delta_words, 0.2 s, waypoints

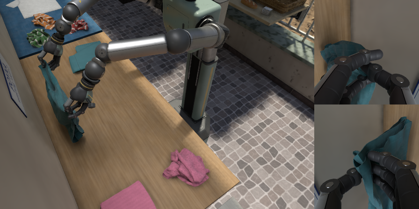R -592 753 892, -55 75 -37, 63 66 41, 1, tips 0 -7 143, 23 11 146, 0 12 145, -23 12 147. L -377 753 573, -55 75 -37, -63 -66 -41, 0, tips 0 -1 140, 23 15 138, 0 -16 148, -23 13 139. Base. Camera 1898, -1 77 64, 100 1 0

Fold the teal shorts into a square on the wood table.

R right 2 away 1 tipaway 0 close 1t500511495i500500500m500484492r500499500 L right 2 tipaway 0t500482487i500500500m500526490r500502499 B500500500
